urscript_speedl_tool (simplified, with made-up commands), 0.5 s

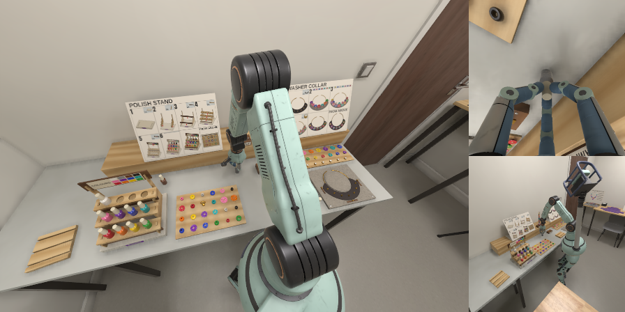R 17 690 536, 3 99 12, -24 -11 96, 12, tips 0 -14 146, 12 7 146, -13 7 146. Base. Head -43 49. Camera 1557, 0 75 66, 100 0 0

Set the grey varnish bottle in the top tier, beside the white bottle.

speedl(in_tool([0.007, 0.001, -0.038, 0.00, 0.00, 0.00]), a=5)
rq_move(255)
set_thumb([0.000, 0.000, 0.000])
set_index([0.000, 0.000, 0.000])
set_middle([0.000, 0.000, 0.000])
set_base([0.000, 0.000, 0.000])
set_head([0.00, 0.00])
